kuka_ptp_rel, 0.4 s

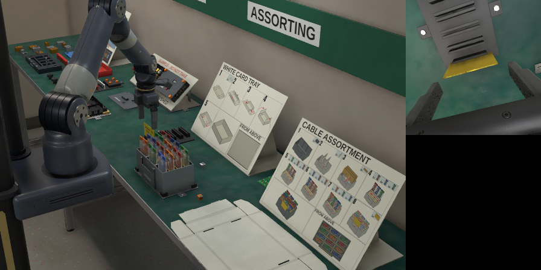R joints -37 53 81 0 47 36, 455 297 101, -1 0 -100, 1 -100 0, 100. Torso joints 581. Base. Camera -359 -1503 1000, 45 78 -44, 86 -51 0

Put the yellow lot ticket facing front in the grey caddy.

PTP_REL {A1 -0.17, A2 1.67, A3 -0.80, A4 -0.01, A5 -0.86, A6 0.18}
